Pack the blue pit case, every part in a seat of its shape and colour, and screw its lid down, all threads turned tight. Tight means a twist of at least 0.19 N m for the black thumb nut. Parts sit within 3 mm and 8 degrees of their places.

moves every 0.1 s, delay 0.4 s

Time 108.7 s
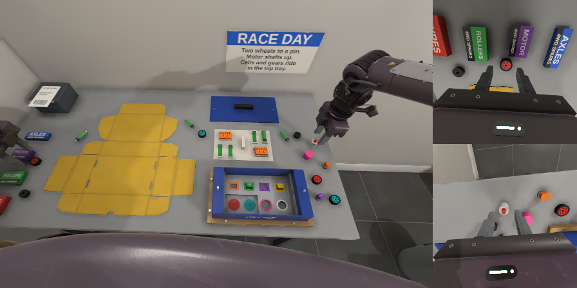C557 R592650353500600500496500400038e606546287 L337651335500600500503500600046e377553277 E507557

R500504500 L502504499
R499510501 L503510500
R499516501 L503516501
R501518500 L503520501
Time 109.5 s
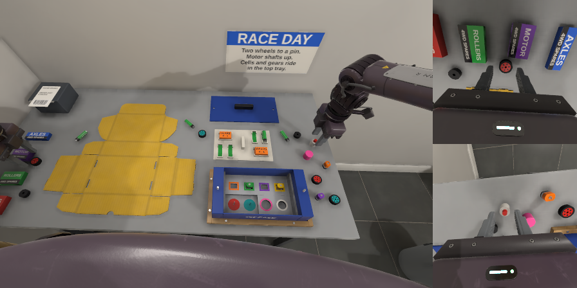C557 R594650351500600500496500400038e606544286 L340652334500600500504500600046e380550279 E507557

R501499499
R501499499500500500480 L501499499500500500460
L501498499500500500460
L501498499500500500460
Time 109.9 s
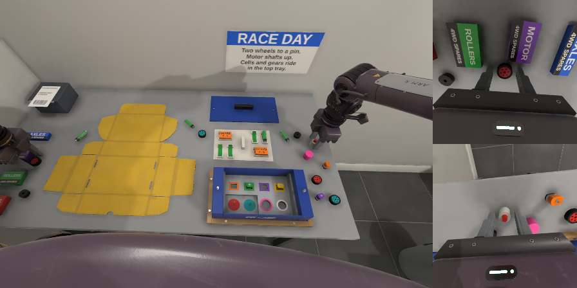C557 R591659354500600500496500400038e604552289 L338661336500600500503500600046e379558281 E507557

hold
L501499498501500500460
L501499498501500500470
hold
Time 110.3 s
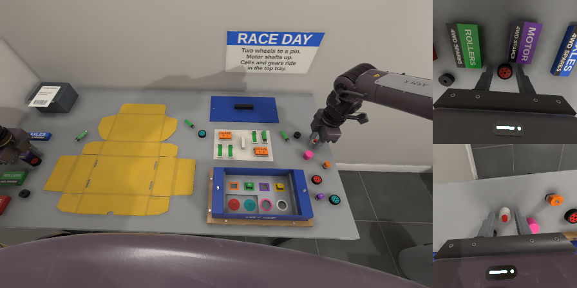C557 R592659354500600500496500400038e604552290 L338661336500600500503500600046e379558281 E507557

hold
R501500499500500500496
hold
hold
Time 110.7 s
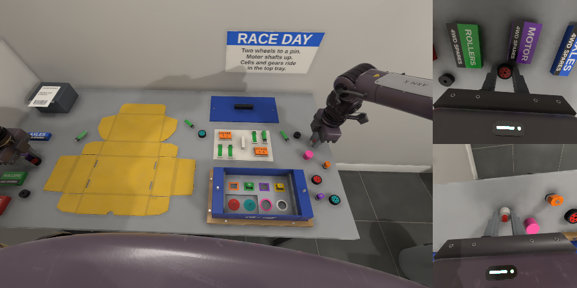C557 R591659354500600500496500400022e603552290 L338661336500600500503500600030e379558281 E507557

hold
hold
hold
hold
